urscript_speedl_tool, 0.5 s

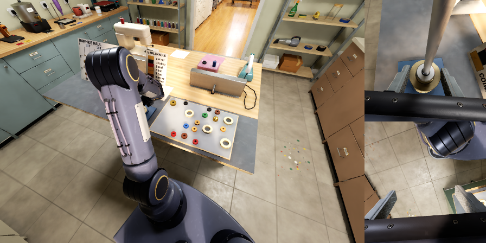R 348 303 -66, 0 100 0, -82 0 57, 110. L -254 558 589, -59 71 40, 55 0 83, 56. Camera 653, 0 78 62, 100 0 0

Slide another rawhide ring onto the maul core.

speedl(in_tool([-0.001, 0.000, 0.000, 0.00, 0.00, 0.00]), a=5) # right
rq_move(0) # right
speedl(in_tool([-0.041, 0.000, 0.041, 0.01, 0.00, 0.00]), a=5) # left
rq_move(95) # left
